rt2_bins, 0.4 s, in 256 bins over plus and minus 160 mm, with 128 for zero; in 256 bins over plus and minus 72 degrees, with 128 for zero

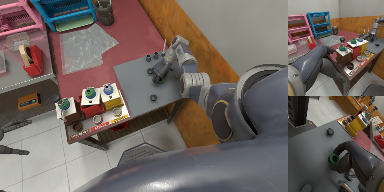R 487 -289 30, -1 0 -100, -27 96 0, 36, tips 15 20 124, 24 72 126, 6 71 125, -10 41 64, -21 39 57. L 350 373 192, 4 -61 -79, -92 28 -26, 96, tips 15 12 123, 21 -106 124, 4 -106 125, -13 -107 122, -28 -104 102. Base. Head -22 64. Camera 91 -22 763, 40 -16 -90, -37 -93 0

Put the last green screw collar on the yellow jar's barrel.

0 127 148 159 128 128 136 200 128 131 128 127 126 128 128 127 128 127 128 125 129 129 126 128 128 128 128 128 128 0 128 128 128 128 128 128 128 128 128 128 128 128 128 128 128 128 128 128 128 128
